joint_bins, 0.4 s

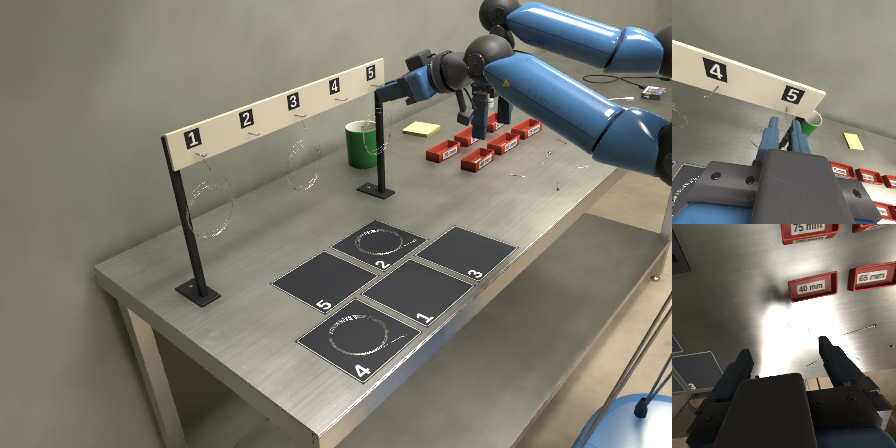R joints -22 22 86 0 -109 22, 529 -33 132, 0 0 -100, 0 -100 0, 94. L joints -5 1 110 -2 -43 10, 636 176 244, 93 -5 -37, 0 -99 14, 17. Torso joints 795. Base. Camera 2 996 553, 61 -62 -49, -74 -67 -7

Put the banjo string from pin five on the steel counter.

128 128 129 128 128 128 255 128 136 118 128 130 128 37 128 128 128 128
